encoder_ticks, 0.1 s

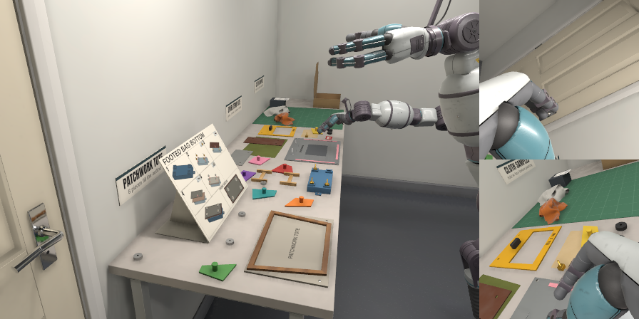R joints 17 50 5 104 4 -65 129, 686 -662 86, 78 2 -62, -6 -99 -10, 6, tips 21 39 153, 23 77 155, 9 54 93. L joints 69 24 2 114 11 -81 107, 839 366 588, 89 -45 -9, -43 -88 19, 119, tips 21 14 152, 30 -130 154, 6 -130 154. Torso joints 484. Base. Camera 1038 1205 636, 5 -93 -36, -100 -5 -1
2244,2614,2110,3235,2099,1310,3514,6,21,39,153,23,77,155,9,54,93,2829,2315,2073,3341,2178,1123,3264,119,21,14,152,30,-130,154,6,-130,154,484,0,0,2048

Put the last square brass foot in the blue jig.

2259,2611,2127,3175,2076,1307,3536,7,21,39,153,23,77,155,9,54,93,2830,2315,2073,3341,2178,1123,3264,119,21,13,152,30,-130,154,6,-130,154,483,0,0,2048
